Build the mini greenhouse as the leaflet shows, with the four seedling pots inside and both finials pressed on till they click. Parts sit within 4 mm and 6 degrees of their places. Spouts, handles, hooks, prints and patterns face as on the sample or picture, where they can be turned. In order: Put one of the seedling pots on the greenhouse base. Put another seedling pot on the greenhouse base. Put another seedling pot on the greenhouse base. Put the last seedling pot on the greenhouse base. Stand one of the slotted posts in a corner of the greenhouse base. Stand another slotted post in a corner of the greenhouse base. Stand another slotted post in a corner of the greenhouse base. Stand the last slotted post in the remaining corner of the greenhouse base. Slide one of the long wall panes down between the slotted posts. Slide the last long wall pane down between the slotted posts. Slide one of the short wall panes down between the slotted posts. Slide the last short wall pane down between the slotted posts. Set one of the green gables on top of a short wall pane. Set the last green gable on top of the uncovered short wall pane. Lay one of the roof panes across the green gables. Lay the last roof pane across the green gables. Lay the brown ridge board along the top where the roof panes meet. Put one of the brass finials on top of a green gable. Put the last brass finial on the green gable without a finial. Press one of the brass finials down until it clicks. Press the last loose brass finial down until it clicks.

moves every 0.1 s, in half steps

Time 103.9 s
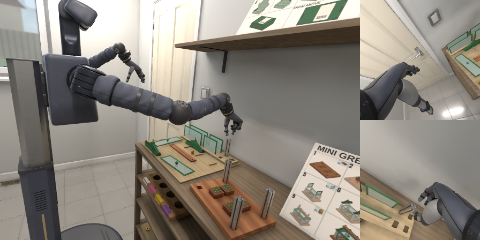C515 R582582491502600501586498551017t515524624i516569625m506543574r490540566l479540559e506542418 L431526567500600500420500439096t515512623i521394624m504394625r487393622l472396602e344510583

R502508505
hold
hold
hold
R498514499
R497526501
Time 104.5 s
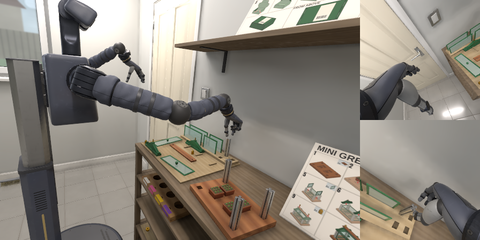C515 R582583491502600501585498552017t515524624i516569625m506543574r490540566l479540559e506542419 L431526567500600500420500439096t515512623i521394624m504394625r487393622l472396602e344510583

R499534502e495508498
R500534500
R499530497
R498524499
R500514500
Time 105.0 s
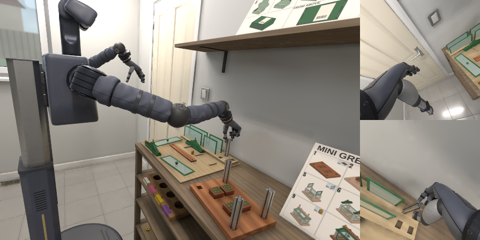C515 R582592491502600501585498552017t515524624i516569625m506543574r490540566l479540559e505545420 L431526567500600500420500439096t515512623i521394624m504394625r487393622l472396602e344510583

R500504500501498498500
hold
hold
R500500500t500503500i499497500
Rt500504500i499496500
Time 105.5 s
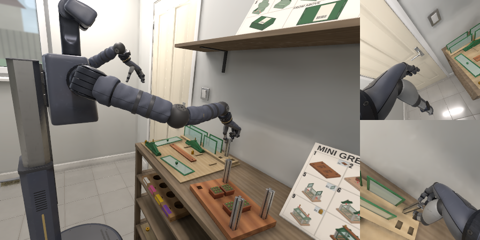C515 R582593491503600501585497553016t515525624i515569625m506543574r490540566l479540559e505545419 L431526567500600500420500439096t515512623i521394624m504394625r487393622l472396602e344510583

Ri499496500
Rt500503500i500495500
Rt500503500i501495500
Ri501495500
Rt500503500i501495500
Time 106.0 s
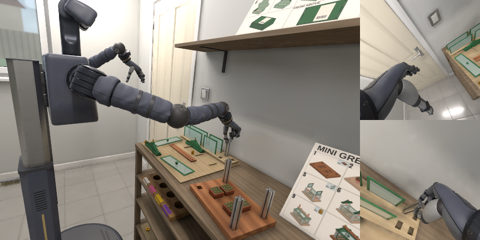C515 R582593491503600501585497553008t515529624i516562626m506543574r490540566l479540559e505545419 L431526567500600500420500439096t515512623i521394624m504394625r487393622l472396602e344510583

Rt501505499i501493498
Rt502519494i503481492m500500497r500501498l500500498
Rt503530487i505471485r500500497
Rt504533485i506470484m500500497l501500497
Rt504534485i506469484m500500497r500500497
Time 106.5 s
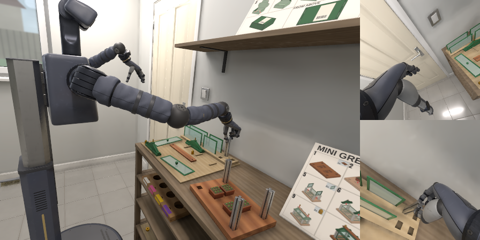C515 R582593491503600501585497553005t515531624i516559625m506543571r490540563l479540557e505545419 L431526567500600500420500439096t515512623i521394624m504394625r487393622l472396602e344510583

Rt505534485i506468483m500500497r500500497l501501498
Rt505534484m500500497l500500498
Rm500500497r500500497l500500498
R500496500
R500484500m500500497r500501497l500501498
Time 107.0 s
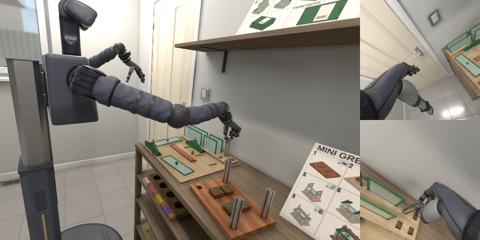C515 R582592491503600501585497553005t515532624i516559625m507544567r490540559l479540554e505545420 L431526567500600500420500439096t515512623i521394624m504394625r487393622l472396602e344510583

R499470497
R494468489500502500500m500500497r500501498l500501498
R487470476
R472478454500502500500t505535483i507466481m500501498r500501498
R460486433l500501499
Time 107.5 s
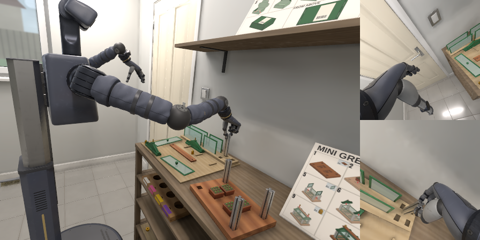C515 R578585484503600501586497551005t515532624i516559625m507544563r490542557l478541552e505544411 L431526567500600500420500439096t515512623i521394624m504394625r487393622l472396602e344510583

R451492419502504501500m500501499r499501499
R448494412502504501500r499502499e482496391
R446496412499504502500e477486395
R447496414499504502500e472482402
R447496414499504502500e465476403
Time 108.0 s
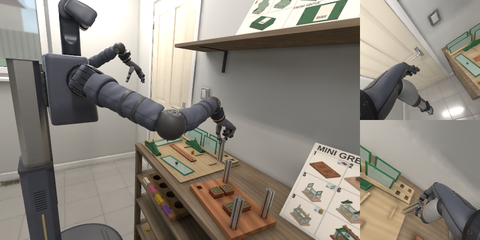C515 R565584463503600501588497548005t515532624i516559625m507545563r490543556l478542551e500543382 L431526567500600500420500439096t515512623i521394624m504394625r487393622l472396602e344510583

R447494414499504502500
R447494414499504502500
R448496412499504502500
R448496412500504500500
R447494414500504500500
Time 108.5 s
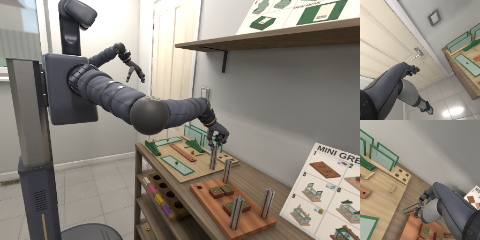C515 R549582436504600501590496544005t515532624i516559625m507545563r490543556l478542551e487530357 L431526567500600500420500439096t515512623i521394624m504394625r487393622l472396602e344510583

R449494415499504502500
R449496415499504502500
R451498419500504500500
R454502426500504500500e440428468
R467510448
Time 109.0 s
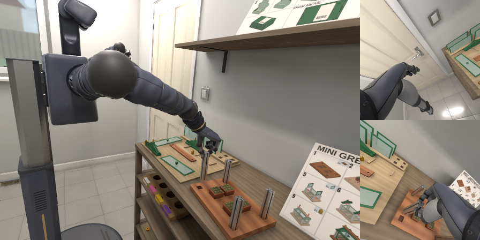C515 R536582415504600500591496541005t515532624i516559625m507545563r490543556l478542551e470507343 L431526567500600500420500439096t515512623i521394624m504394625r487393622l472396602e344510583

R482514468501502503500
R491512485
hold
R500500500t506536482
hold
